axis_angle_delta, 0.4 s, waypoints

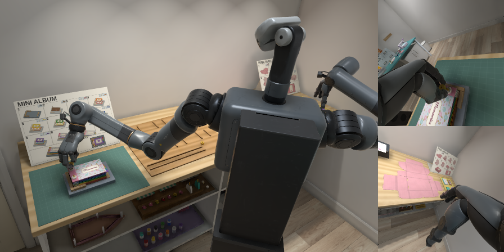R 538 -282 338, 0 0 -100, 100 0 0, 96, tips 17 -13 122, 29 106 123, 6 107 125, -18 107 121. L 49 735 103, 1 0 -100, 100 1 1, 12, tips 16 -32 124, 25 -60 125, 6 -60 125, -14 -43 56. Base. Camera -700 115 847, 84 15 -52, 21 -97 7

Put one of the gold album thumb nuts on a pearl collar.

right position: 0.0 0.0 0.0
left position: -0.2 -0.4 0.0; rotation: -0.07 1.00 0.00 0.1; gripper: 0.0; thumb: 0.1 -1.1 -0.3; index: 0.0 0.4 -0.1; middle: 0.0 0.5 -0.2; ring: 0.0 0.0 0.0
base: 0.0 0.0 0.0
